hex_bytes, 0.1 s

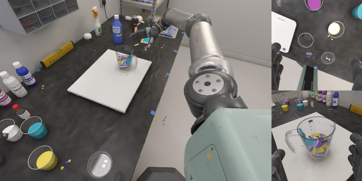R 39 444 762, -75 41 -52, -57 -1 82, 123, tips 0 -71 145, 23 69 147, 0 69 147, -23 69 147. L -283 302 39, 0 100 0, 2 0 100, 126, tips 0 76 145, 23 -74 147, 0 -74 147, -23 -74 147. Camera 627, 4 76 65, 100 -5 0

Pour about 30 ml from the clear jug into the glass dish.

7AC8058817E880180D10C8008188048007D68048007D68048007D6804800800800800800800000800800800800800800800800800800800800
